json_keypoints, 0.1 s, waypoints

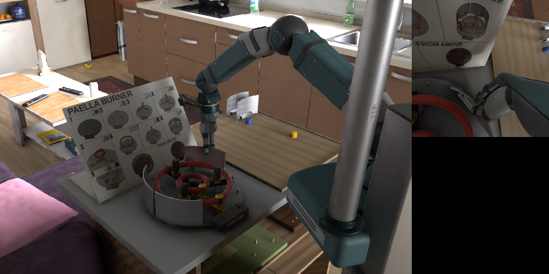R 532 290 77, -65 17 -74, 67 -32 -66, 4, tips 15 37 124, 21 56 126, 4 56 126. Base. Camera -613 593 751, 86 -22 -46, -25 -97 1
{"arm": {"points": [610.2, 269.2, 166.5, 524.3, 293.5, 85.4, 540.4, 285.7, 69.5], "thumb": [15.0, 36.9, 124.0], "index": [20.9, 56.1, 125.8], "middle": [3.7, 55.6, 125.5]}, "base": [0.0, 0.0, 0.000]}

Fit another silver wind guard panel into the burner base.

{"arm": {"points": [611.4, 270.2, 165.6, 525.6, 292.8, 84.2, 539.0, 286.3, 70.8], "thumb": [14.2, 52.1, 118.7], "index": [20.4, 45.0, 121.9], "middle": [4.6, 48.0, 122.9]}}
